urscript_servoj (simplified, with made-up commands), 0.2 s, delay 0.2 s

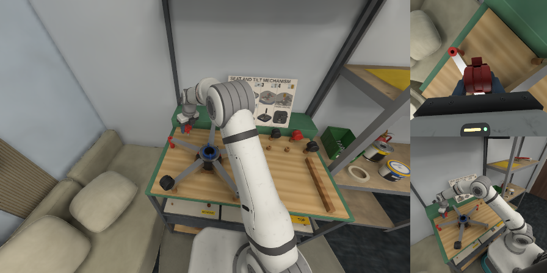R joints -30 42 79 9 51 -22, 625 353 166, 7 17 -98, 73 -68 -7, 45. Torso joints 497. Base. Camera 5 161 737, 71 10 -70, 14 -99 0
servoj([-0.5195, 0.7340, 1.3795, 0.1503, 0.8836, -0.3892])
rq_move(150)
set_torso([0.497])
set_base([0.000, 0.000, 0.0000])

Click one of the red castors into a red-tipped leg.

servoj([-0.6380, 0.8382, 1.1930, 0.1904, 0.9056, -0.6771])
rq_move(172)
